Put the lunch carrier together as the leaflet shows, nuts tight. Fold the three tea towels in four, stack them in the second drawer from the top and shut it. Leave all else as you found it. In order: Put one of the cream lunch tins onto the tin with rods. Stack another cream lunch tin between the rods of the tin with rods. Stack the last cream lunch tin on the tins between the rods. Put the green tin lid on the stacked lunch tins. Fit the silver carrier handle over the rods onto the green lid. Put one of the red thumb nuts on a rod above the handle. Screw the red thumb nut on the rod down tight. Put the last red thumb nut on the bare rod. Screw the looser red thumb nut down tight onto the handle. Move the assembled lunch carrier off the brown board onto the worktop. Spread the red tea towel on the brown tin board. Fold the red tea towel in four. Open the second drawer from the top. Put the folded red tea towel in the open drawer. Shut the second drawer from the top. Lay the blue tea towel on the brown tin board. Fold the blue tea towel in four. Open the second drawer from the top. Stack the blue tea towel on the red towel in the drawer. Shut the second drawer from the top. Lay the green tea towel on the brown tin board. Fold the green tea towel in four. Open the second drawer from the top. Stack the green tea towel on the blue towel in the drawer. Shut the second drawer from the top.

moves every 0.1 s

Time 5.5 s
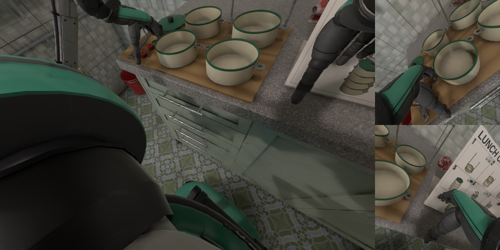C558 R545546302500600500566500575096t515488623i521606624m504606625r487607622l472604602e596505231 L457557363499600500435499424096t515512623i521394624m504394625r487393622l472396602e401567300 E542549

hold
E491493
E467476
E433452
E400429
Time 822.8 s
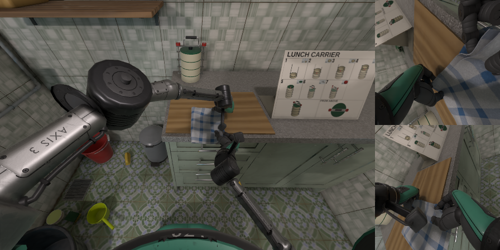C547 R532609344467528590591535523006t515532624i515562625m507544573r490541563l478540557e570602226 L531609383461567563408468477007t515469624i516438625m506456574r490459563l478460557e467534302 E500545

Rt500497500i500503500r500500502 Lt500503501i500497501r500500502l500500502
Rr500500502l500500502 Li499497500
Rt500497500 Lr500501501l500500501
Lr500501501
Li500499500l501500501
Rl501499501
R501500498t500498500i499501500 L501498500t500502500i500498500l501501501
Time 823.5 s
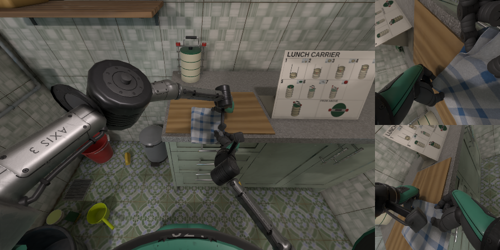C547 R532609344467528590591535523010t515529624i515565625m507543574r490541565l478540559e570602226 L531609383461567563408468477011t515471625i515435625m506456574r490460566l479460559e467534302 E500545

R502499496e497500492 L502496499500500499500
R505498492t500498500i500502500e498499487 L503491498500500497500t500502500i500498500e492498503
R507497487 L505485497500500495500e487498504
R511498482t500498500i500502500e508494479 L503481495500500493500t500502500i500498500e482495506
R515499479e504492472 L499479492500500493500e475492507
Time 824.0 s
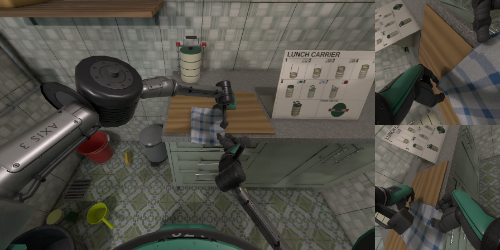C547 R535608338467528590591536523014t515526624i515567625m507543574r490541566l479539560e571600219 L533603382466570563406475477014t515474625i515433625m506456574r490460566l479461560e462532304 E500545

R515501482501500497500e503492473 L494480490500500491500e467494507
R511502488502499492500e505494484 L491484490500500488500e461500507
R508502493503498488500i500501500e508495492 L487485490500500486500e457503505
R507503495503499486500e509495495 L484485488499500485500e455501502
R508504495503499485500 L482483486499500485500
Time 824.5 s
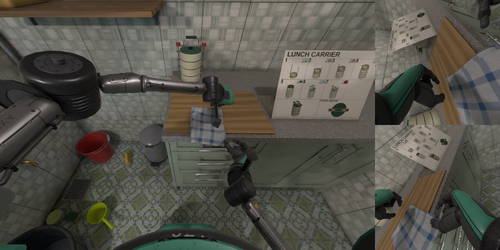C547 R541609332469530590595520526015t514525624i515568625m507543574r490541566l479539560e574597210 L528594376482575563403496477016t515475625i515432625m506456574r490460566l479461560e441531307 E500545

R510504494504499485500 L481483484499500486500
R511505493504498486500 L481483484500500486500i500499500
R511505492503498486500 L482483485500500485500
R511505493503499486500 L482485485499500485500
R511505493504499486500 L482487485499500486500
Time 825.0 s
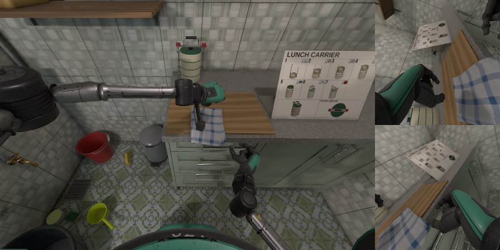C547 R547612329475532591595492529016t514525624i515569625m507543574r490541566l479539560e580593208 L519586368503577563405523477016t515475625i515431625m506456574r490460566l479461560e418536303 E500545

R511505493504499486500 L483489485500500486500t500501500
R511505493503498486500 L484492484500500485500
R511505494503498486500 L486495484501498486500i499499500
R510505495503499486500 L488498486502495487500e480531480
R510506495504499486500 L490501487502494487500t500501500
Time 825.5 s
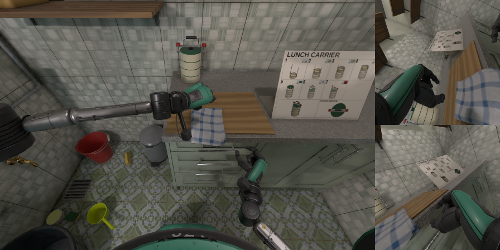C547 R553615325480532593589466531016t514525624i515569625m507543574r490541566l479539560e586590207 L512582360521573565415547475017t515476625i515431625m506456574r490460566l479461560e402549293 E500545

R509507495504499486500 L491502488503493487500i500499500
R509507496503498486500t501499500i500501500 L491504488503493487500t500502500
R509507497501497486500 L491505487503493487500i500499500
R509507497500497485500t500498500 L492506486503493487500i500499500
R508507497500497485500i500501500 L492508486503493487500i500499500
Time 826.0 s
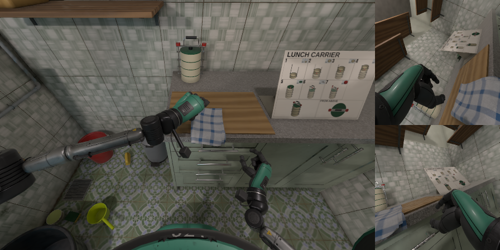C547 R558619323485533593575442532017t515524624i515569625m507543574r490541566l479539560e592587208 L507584352529563572432567469020t515477625i515430625m506456574r490460566l479461560e398569278 E500545

R508507498499497486500i500501500 L492509487503493487500t500501500i500498500e502534466
R508508499499497486500 L492509487504492487500e504532466
R508509499499497486500t500499500i500501500 L492508486504492487500e507531464
R507509499499497486500i500501500 L492508486503493487500e509529462
R507508499499497486500t500498500i500502500 L492508487503493488500t501501500i500499500e510524463
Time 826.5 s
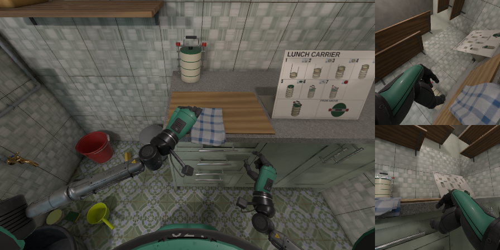C547 R562624322489538592555425537019t515523624i515571625m507543574r490541566l479539560e597584210 L503588345533551579454582466021t514478625i515428625m506456574r490460566l479461560e400585259 E500545

R506508500500497486500t500499500 L492509487503492488500e511520466
R506508500500496486500t500499500 L492510487503492488500t500502500i500499500
R506509500499496486500t500499500 L492509487503493487500
R506509500499497486500 L493508487503494488500i500499500
R506509500499497486500t500499500 L494507488503494490500t500501500
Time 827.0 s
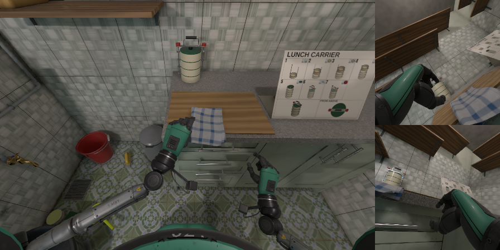C547 R566629322493541591531414541021t515521624i515572625m507543574r490541566l479539560e600582212 L499593337533539586478592467024t515480625i515426625m506456574r490460566l479461560e404593244 E500545

R506509500499497485500t501499500i500501500 L495505491503495492500
R506509500499496486500 L497503494502497494500
R506508501499497487500t500498500i500502500 L499502497
R505507501500497488500t500499500
R504506500500498491500
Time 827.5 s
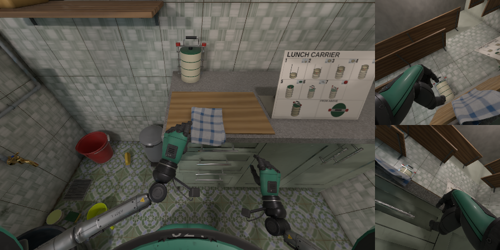C547 R569633322499543590506410543024t515520624i515574625m507543574r490541566l479539560e603581215 L497594334532534589488594469024t515480625i515426625m506456574r490460566l479461560e405594242 E500545

R502503500499498494500
R501502500499499497500
hold
hold
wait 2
L502502499500499499500t500501500i500499500
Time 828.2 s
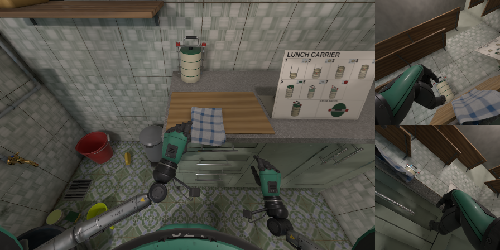C547 R570634322500543590500410543024t515520624i515574625m507543574r490541566l479539560e604580216 L497594334532534588488594469024t515480625i515426625m506456574r490460566l479461560e405594242 E500545

L504505497501497499500t500502500i500498500
L509511495502495499500
L514517492503494500500t500502500i500498500
L518521490504492499500t500502500i500498500
L520523488504490499500t500502500
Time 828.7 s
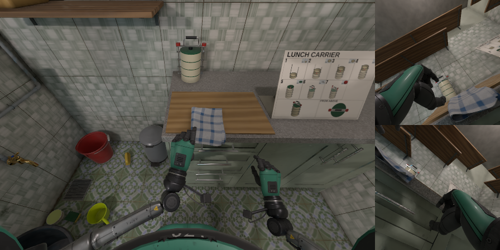C547 R570634322500543590500410543024t515520624i515574625m507543574r490541566l479539560e604580216 L502600332526530592491595471028t515482625i515424625m506456574r490460566l479461560e414599240 E500545

L522525489504490499500t500503500i500497500
L522526491504491499500i500498500
L521526495503493499500t501503500i500497500
L521526498502495500500
L518524501501496500500t500503500i500497500
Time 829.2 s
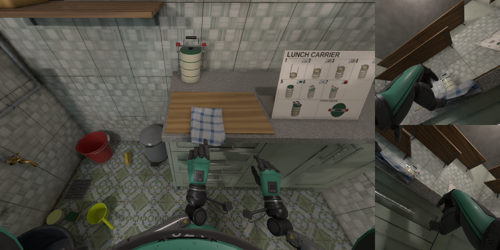C547 R570634322500543590500410543024t515520624i515574625m507543574r490541566l479539560e603580216 L513615327511522597498598478033t515486625i515420625m506456574r490460566l479461560e434603241 E500545

L515520501501497500500
L510514501501498500500
L507508501500498500500
L503504500
hold
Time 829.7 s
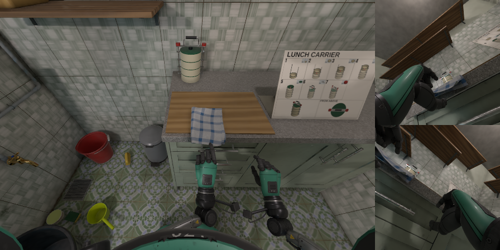C547 R570634322500543590500410543024t515520624i515574625m507543574r490541566l479539560e603580216 L518621328506520598499598480036t515488625i515418625m506456574r490460566l479461560e443604243 E500545

hold
hold
L500500503
L500500506
L500499510
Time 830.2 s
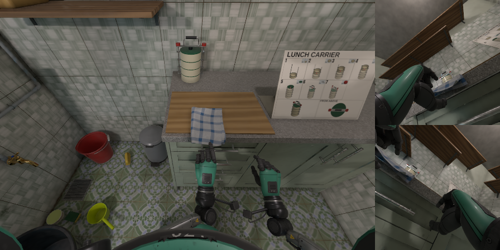C547 R570634322500543590500410543024t515520624i515574625m507543574r490541566l479539560e603580216 L518621329507520598499598480036t515488625i515418625m506456574r490460566l479461560e444603244 E500545

L500499514
L500499517
L500499519
L500498520
L500497519t500497500i500503500
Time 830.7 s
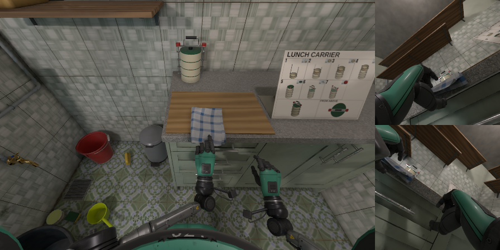C547 R570634322500543590500410543024t515520624i515574625m507543574r490541566l479539560e603580216 L518621339506520598499598480036t515488625i515418625m506456574r490460566l479461560e446602249 E500545

L500493513t500496500
L500489506t500491499i500509499m500500497r500500498l500499498
L499486501t500496500i500504500m500501500r500500501l500499500
L500485499t500497500i500503500r500500501
L500486499t501492499i501508499m500500499r500500499l500500499
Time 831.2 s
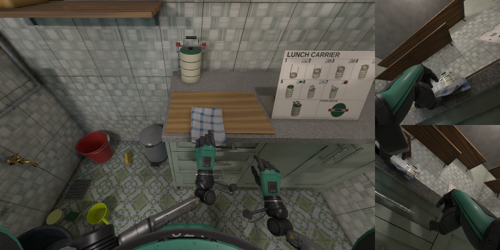C547 R570634322500543590500410543024t515520624i515574625m507543574r490541566l479539560e604580216 L518614342506521598499598479026t515482624i515425625m506457574r490460566l479460559e445602250 E500545

L499487499t500497500i500504500m500500501r499500500l500501500
L499489500t500496500i500504500
L500491502m500500501r500500501
L500494503t500492499i500507499m500500498r500499499l500500499
L500497504t500498500i500503500m500499500r500500501l500500501
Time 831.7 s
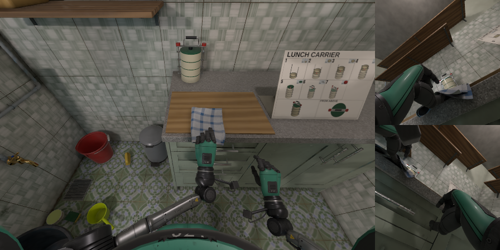C547 R570634322500543590500410543024t515520624i515574625m507543574r490541566l479539560e603580216 L518610342506521598499598479015t515474624i515432625m506457573r490460565l479461559e443602250 E500545

L500499504t500496499i500503499r500499500l500499500
L500499502t500502501i500499501r500500501l500500501
L500499501t500497500i500503500l501500500
Lt501492498i501508498m500500497r500500497l501500498
Lt500501500i500499500m500501500r500501500l501500500
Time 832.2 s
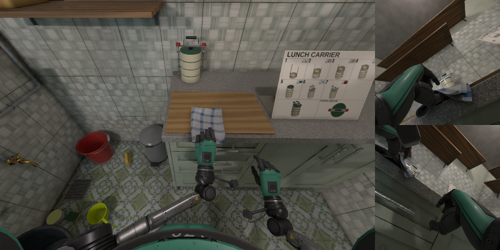C547 R570634322500543590500410543024t515520624i515574625m507543574r490541566l479539560e603580216 L518610343506521598499598479008t516469623i516437624m506456573r490460565l479461559e443602251 E500545

Li499496501m500500501
Lr500500502l500500501
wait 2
Lt500497500i500503500
Lt500494499i500506499m500500499r500500499
Lt500498500i500503500m500501500
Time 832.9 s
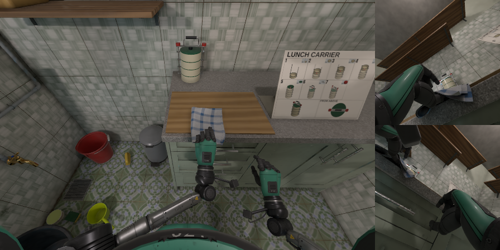C547 R570634322500543590500410543024t515520624i515574625m507543574r490541566l479539560e603580216 L518610343506521598499598479012t515472624i515434626m506456574r490460566l479461559e443602251 E500545

Lt500495499i500505499m500500499
Lt500500501i500502500m500500501
Lt500499500m499500500
Lt500494498i501507498m500500498r500500499l500500499
Lt500499500i500501500m499500500r500500501l501500500
Lt501494499i501505499m500500499r500500499l500500499
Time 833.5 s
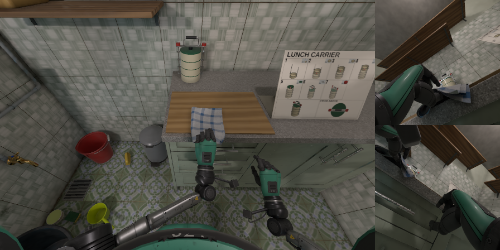C547 R570634322500543590500410543024t515520624i515574625m507543574r490541566l479539560e603580216 L518610343506521598499598479003t515467623i516441624m506457573r490460565l479461559e443602251 E500545

Lt500502501i500497501m500500502r500500501l500500501
Lt500499500i500501500m500500501
Lt500494498i500506498m500500499r500500499l500500499
Lt499500500i500499500m500499500r500499500l501500500
Lt501494499i501505499m500500499r500500499l501500499
Lt500503502i499496502m500500501r500500501l500500501
Lt500499501i500500501
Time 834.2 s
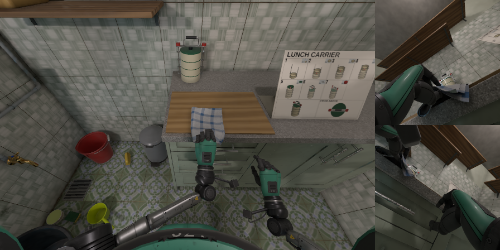C547 R570634322500543590500410543024t515520624i515574625m507543574r490541566l479539560e603580216 L518610343506521598499598479000t515463623i517444624m506456573r490460565l479461559e443602251 E500545

Lt500499501i500501501
Lt500496500
Lt500496500i500504500
Lt499496500i500504500
Lt499496500i500504500
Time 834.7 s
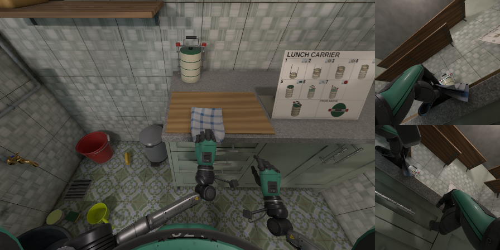C547 R570634322500543590500410543024t515520624i515574625m507543574r490541566l479539560e603580216 L518610343506521598499598479000t515462625i516445626m506456574r490460566l478461560e443602251 E500545

Lt500495500i501505500
Lt500493500i501506499
Lt500492499i501507498
Lt500493499i500505499
Lt501488495i502513496m500500499r500500499l501500499
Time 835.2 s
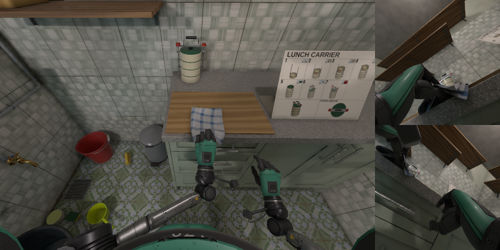C547 R570634322500543590500410543024t515520624i515574625m507543574r490541566l479539560e603580216 L518610343506521598499598479000t515460626i516445627m506456574r490460566l478461560e443602251 E500545

Lt502480493i504522492m500500497r500500497l501500497
Lt503474490i505525489
Lt502474491m500500497r500500497
Lm500500497r500500497l501500497
Lm500500497
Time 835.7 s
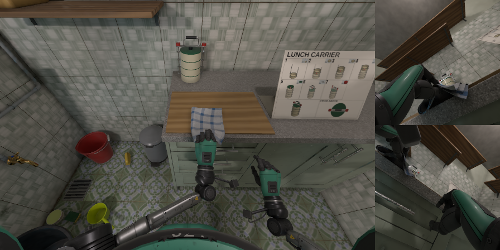C547 R570634322500543590500410543024t515520624i515574625m507543574r490541566l479539560e603580216 L518610343506521598499598479000t515459626i516445627m506456571r490460563l479461557e443602251 E500545

Lm500500497r500500497
Lm500500497r500500497l500500498
Lm500500497l500500498
Lm500500497r500499497
Lm500500497l500499498
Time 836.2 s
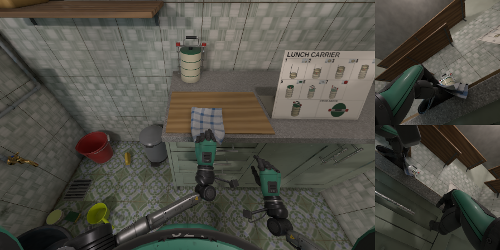C547 R570634322500543590500410543024t515520624i515574625m507543574r490541566l479539560e603580216 L518610343506521598499598479000t515459626i516445627m506456565r491460558l479461553e443602251 E500545

Lm500499498
Lm500499498r499499499
Ll500499499
Lr499498499
Ll500499500
L500499500l500499500
L500497499
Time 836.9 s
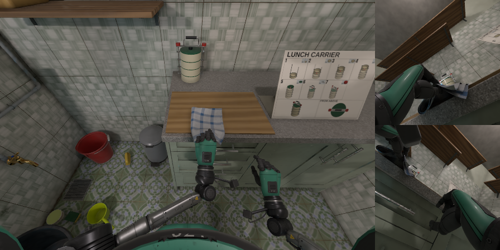C547 R570634322500543590500410543024t515520624i515574625m507543574r490541566l479539560e603580216 L518609343506521598499598480000t515459626i516445627m506455563r490458556l478458551e443602251 E500545

L500495499499501500500
L499492498497501500500
L499487498496501501500
L499483497495502501500
L499481496495502501500e495503487
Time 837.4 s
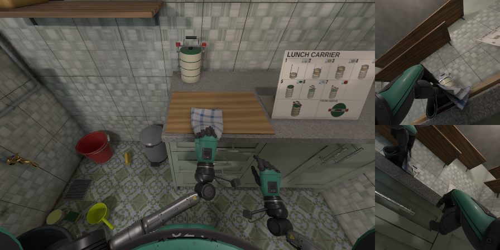C547 R570634322500543590500410543024t515520624i515574625m507543574r490541566l479539560e603580216 L518603342509527596497596473000t515459626i516445627m506455563r490458556l478458551e440603248 E500545

L499483496495501500500e498502487
L500485497496501500500
L500489498497501500500
L499494499
L499497500499500500500
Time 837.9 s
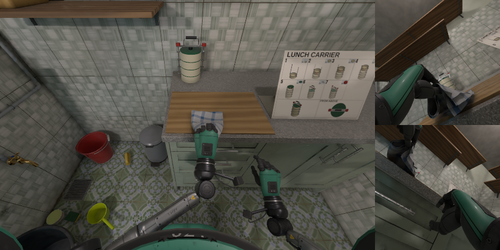C547 R570635322500543590500410543024t515520624i515574625m507543574r490541566l479539560e603580216 L518598341510533594497594467000t515459626i516445627m506455563r490458556l478458551e439603243 E500545

hold
hold
hold
hold
hold
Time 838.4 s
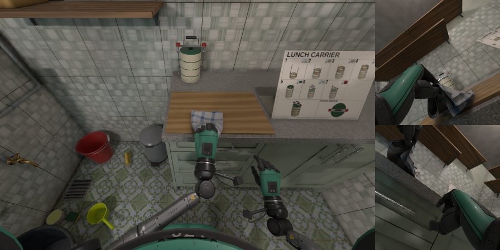C547 R570634322500543590500410543024t515520624i515574625m507543574r490541566l479539560e603580216 L518598341510534594497594467000t515459626i516445627m506455563r490458556l478458551e439603243 E500545

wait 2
L502500500 B500501500
L504500502 B498504500
L506499504 B496507500
R499499499 L507499505 B495509499
L509499505 B494510499
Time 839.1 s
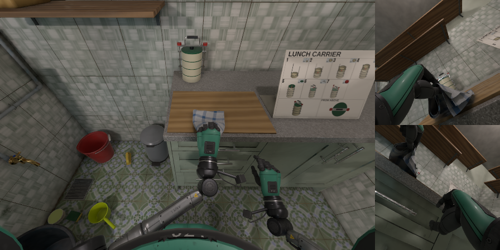C547 R570635322500543590500410543024t515520624i515574625m507543574r490541566l479539560e603580216 L521598342509534594497594467000t515459626i516445627m506455563r490458556l478458551e442603245 E500545

L511500506 B493511500
L511499505 B494511500
L508499504 B495509499
L505500504 B496506499
L504500502 B498503500
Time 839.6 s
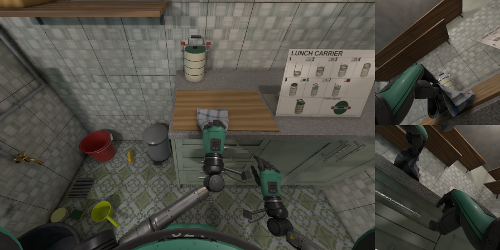C547 R570634322500543590500410543024t515520624i515574625m507543574r490541566l479539560e604580216 L526598345509533594497594467000t515459626i516445627m506455563r490458556l478458551e447603248 E500545

R501500500
hold
hold
L499500500
hold
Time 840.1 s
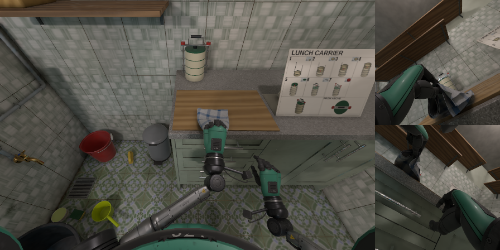C547 R570634322500543590500410543024t515520624i515574625m507543574r490541566l479539560e603580215 L526598345510534594497594467000t515459626i516445627m506455563r490458556l478458551e447603248 E500545

hold
hold
hold
R500501500 L500499500
R500504500e504502505 Le500505500
R500508500e507504508 Le500510499
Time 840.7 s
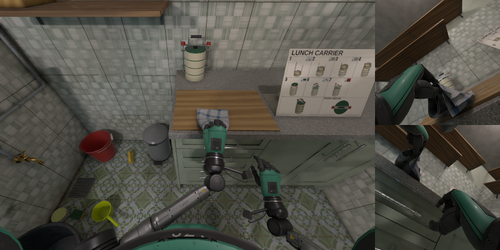C547 R570635322500543590500410543024t515520624i515574625m507543574r490541566l479539560e604580216 L526597345510534594497594467000t515459626i516445627m506455563r490458556l478458551e447603248 E500545

R500512500e507508508 L500499500e500514499
R500514500e505511507 Le501516499
R500517500e505513507 L499498500e501519499
R500518500e505515507 L499498500e502521499
R499519500e505516506 Le503522499
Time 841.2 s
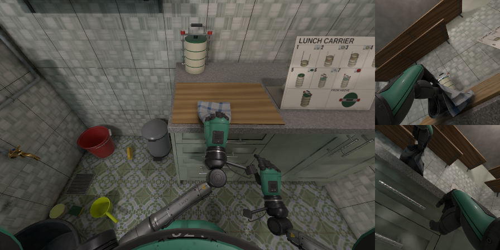C549 R570634319500544590500410544024t515520624i515574625m507543574r490541566l479539560e607577218 L526588343510534594497594466000t515459626i516445627m506455563r490458556l478458551e448603244 E500545

R500519501e504517506 Le504522499
R500519500e504516506 L499499500501500500500e504521499
R500517500e504515506 Le504520500
R500515500e504513505 Le504518500
R500513500e503511505 Le504515500
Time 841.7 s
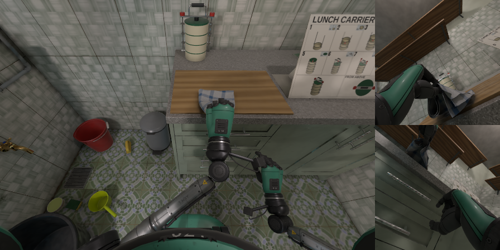C551 R570633315500544590500410544024t515520624i515574625m507543574r490541566l479539560e609574217 L526577339510534594497594467000t515459626i516445627m506455563r490458556l478458551e450602240 E500545

R500510500e502509504 L500500500e503511500
R500506500e502505503 Le502507501
Re502502503
hold
hold
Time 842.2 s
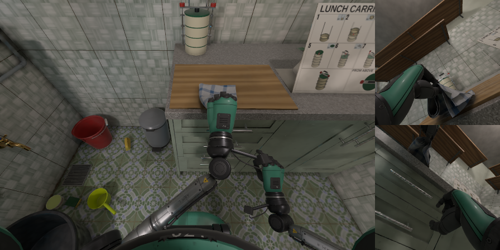C552 R570631314500543590500410543024t515520624i515574625m507543574r490541566l479539560e610573217 L526572337510533594497594467000t515459626i516445627m506455563r490458556l478458551e451602239 E500545

hold
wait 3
Rt500497501i500503501m499500503r500499501
Rt500489502i501513502m499503518r500498510l500499503
Rt500478501i503520501m498522541r498507535l501497518
Rt500473498i503522499m497544545r496538553l498517543
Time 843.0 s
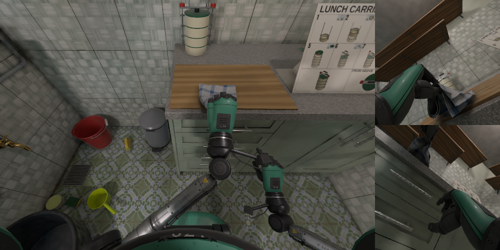C552 R570632314500543590500410543042t515509626i516586627m505546594r490538578l479537565e610573217 L526573337510533594497594467000t515459626i516445627m506455563r490458556l478458551e451602239 E500545

Rt500478497i505519497m499554533r496563544l493553543
Rm500543512r496558522l491562526
Rt500495499m500524502r502533503l494549501
Rm500511499r502513498l500520495
Rt500502501i500496501m500499500r502502499l501497501
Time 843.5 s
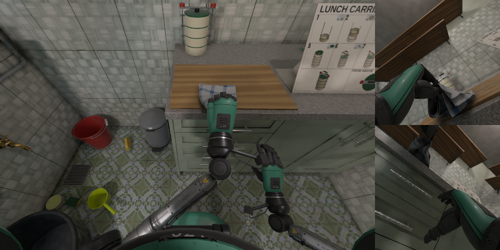C552 R570632314500543590500410543096t515487623i521605624m504604626r486603623l471599605e610573217 L526573337510533594497594467000t515459626i516445627m506455563r490458556l478458551e451602239 E500545

R498501501t500507502i500489501m500491500r500494499
R495503502499500500500t500511502i500485501m500489500r500489500l500494503
R489507504498500500500t500513501i500488500m500489500r500489500l500494502
R484510507498500500500t500510500i500489500m500489500r500488500l500490502
R479513509497500500500t500506499i500489500m500489500r500489500l500492501
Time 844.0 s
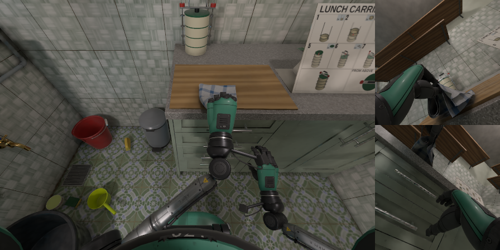C552 R566635316500545589500411545072t515502626i521588626m504591626r488592622l472588609e607577218 L526573337510533594497594467000t515459626i516445627m506455563r490458556l478458551e451602239 E500545

R475516510496500500500t500504499i500489500m500488500r500489500l500495500
R473518511496500500500t500509500i500496500m500490500r500490500l500496500
R473517511496499500500t500510500i500496500m500495500r500495500l500496500
R476515510497499499500t500509500m500497500r500496500
R479513508497500499500t500498500i500498500
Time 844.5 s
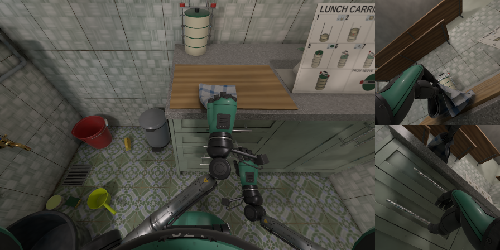C552 R552644321500551586500414551050t515513625i521578626m504578626r488579622l472580609e597587220 L526573337510533594497594467000t515459626i516445627m506455563r490458556l478458551e451602239 E500545

R485509505498500500500t500504499i500495499m500497499
R491506503498500500500t500503500i500500499m500499500
R496503501t500505499i500498499m500498499
Rt500502500i500502501m500501500
R500500500
hold
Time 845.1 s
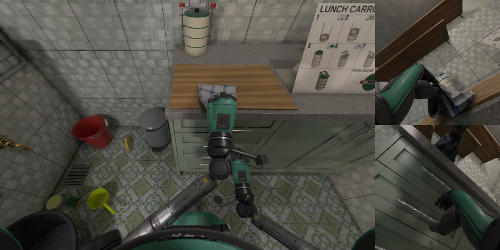C552 R548647323500553585500415553045t515516624i521576626m504577625r488578622l472580609e593590222 L526573337510533594497594467000t515459626i516445627m506455563r490458556l478458551e451602239 E500545

hold
R500501502
R500502504t500501500m500499500r500499500l500499500
R499504508
R498507512t500502500i500499499r500498500l500499500
